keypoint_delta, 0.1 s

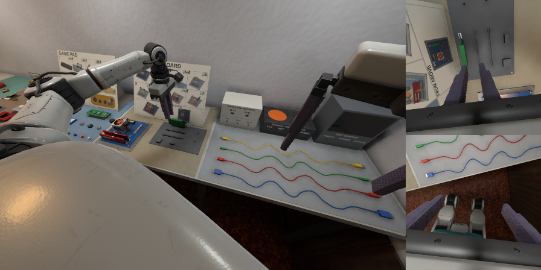R 220 203 129, 0 100 0, 79 0 -61, 128. L -162 403 518, 0 100 0, -28 0 -96, 25. Head 38 46. Camera 498, 0 73 69, 100 0 0

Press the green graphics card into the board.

R500500500500500500500501500 L525508509501500501501500501 E499500
